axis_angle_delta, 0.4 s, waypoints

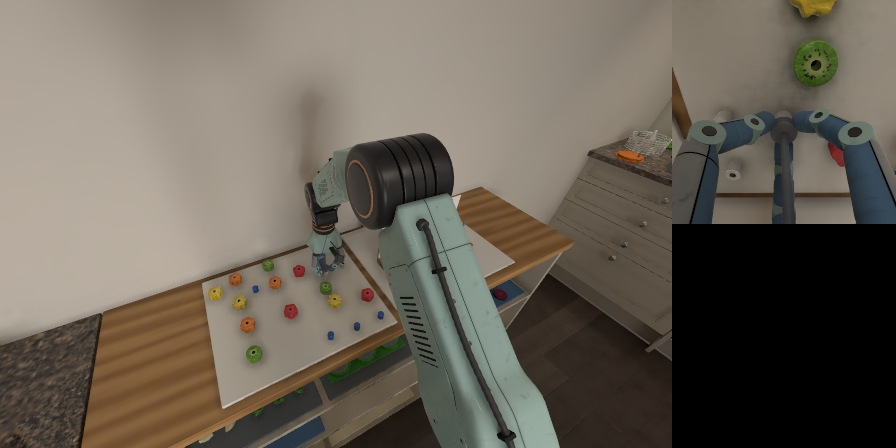R 558 -54 39, -1 0 -100, 51 86 0, 19, tips 0 -17 146, 15 9 146, -16 9 147. Base. Head -27 39. Camera 46 171 662, 69 -35 -63, -45 -89 0

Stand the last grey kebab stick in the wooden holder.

position: 0.0 0.0 4.0; gripper: 0.5; thumb: 0.0 0.6 -0.3; index: -0.7 -0.4 -0.3; middle: 0.8 -0.4 -0.4
base: 0.0 0.0 0.0
